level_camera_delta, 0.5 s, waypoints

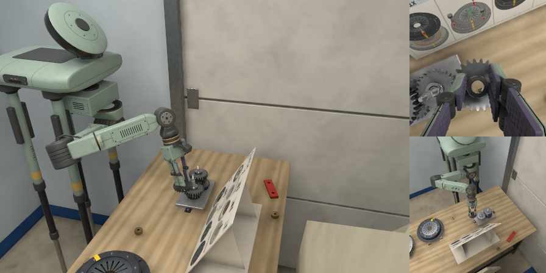R -93 763 1067, 24 95 -21, -64 -1 -77, 27. Base. Camera 925, -1 48 88, 100 2 0

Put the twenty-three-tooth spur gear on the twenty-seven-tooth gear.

R534490581500483500488 B500500500
